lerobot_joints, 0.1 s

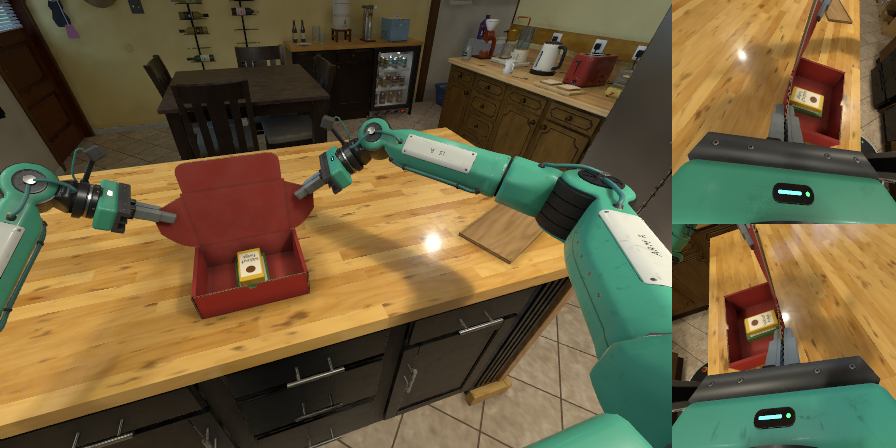R joints 84 42 -83 81 -53 53 -55, 718 -121 186, 16 80 -57, 98 -18 1, 2. L joints 55 31 -30 80 -88 82 -48, 718 165 180, 16 -81 -57, -98 -19 0, 2. Torso joints 681. Base. Head -17 39. Camera 139 -26 563, 74 -23 -63, -30 -96 0
{"right_j1.pos": 84.2, "right_j2.pos": 42.0, "right_j3.pos": -82.7, "right_j4.pos": 81.1, "right_j5.pos": -53.4, "right_j6.pos": 53.3, "right_j7.pos": -54.7, "right_grip.pos": 2, "left_j1.pos": 55.3, "left_j2.pos": 30.6, "left_j3.pos": -29.8, "left_j4.pos": 80.2, "left_j5.pos": -87.6, "left_j6.pos": 82.5, "left_j7.pos": -48.0, "left_grip.pos": 2, "t1.pos": 681.4, "forward.pos": 0.0, "left.pos": 0.0, "turn_left.pos": 0.0, "pan.pos": -17.2, "tilt.pos": 38.9}

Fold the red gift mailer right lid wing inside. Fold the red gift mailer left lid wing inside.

{"right_j1.pos": 88.0, "right_j2.pos": 45.2, "right_j3.pos": -88.5, "right_j4.pos": 89.2, "right_j5.pos": -60.0, "right_j6.pos": 42.2, "right_j7.pos": -41.0, "right_grip.pos": 4, "left_j1.pos": 52.7, "left_j2.pos": 32.9, "left_j3.pos": -29.8, "left_j4.pos": 88.0, "left_j5.pos": -93.4, "left_j6.pos": 76.4, "left_j7.pos": -36.2, "left_grip.pos": 4, "t1.pos": 679.0, "forward.pos": 0.0, "left.pos": 0.0, "turn_left.pos": 0.0, "pan.pos": -17.3, "tilt.pos": 38.9}
